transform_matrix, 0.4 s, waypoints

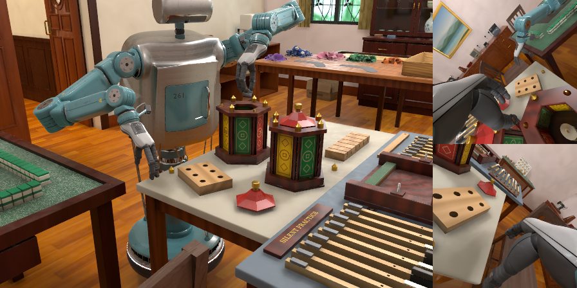R 473 -346 69, -1 0 -100, 100 0 -1, 96, tips 15 -12 123, 21 106 124, 4 106 125. L 501 20 267, 8 1 -100, -38 92 -2, 36, tips 15 -22 124, 24 -72 125, 7 -72 125. Base. Camera 1496 -814 544, -77 54 -34, 58 81 -1
right matrix: -0.001 1.000 -0.005 0.473 1.000 0.001 -0.002 -0.346 -0.002 -0.005 -1.000 0.069; gripper: 0.096; thumb: 0.015 -0.012 0.123; index: 0.021 0.106 0.124; middle: 0.004 0.106 0.125
left matrix: -0.921 -0.381 0.076 0.501 -0.382 0.924 0.006 0.020 -0.072 -0.024 -0.997 0.267; gripper: 0.036; thumb: 0.015 -0.022 0.124; index: 0.024 -0.072 0.125; middle: 0.007 -0.072 0.125
base: 0.000 0.000 0.000

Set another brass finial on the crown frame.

right matrix: -0.001 1.000 -0.005 0.474 1.000 0.001 -0.002 -0.346 -0.002 -0.005 -1.000 0.069
left matrix: -0.720 -0.693 0.030 0.626 -0.693 0.721 0.018 0.129 -0.034 -0.008 -0.999 0.282; thumb: 0.015 -0.021 0.124
